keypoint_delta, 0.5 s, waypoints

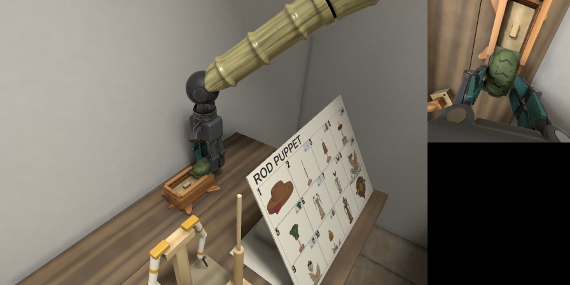R -36 509 656, 2 100 3, -74 0 67, 58. Camera 587, -2 57 82, 100 4 0

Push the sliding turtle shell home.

R544499551497500492497502493
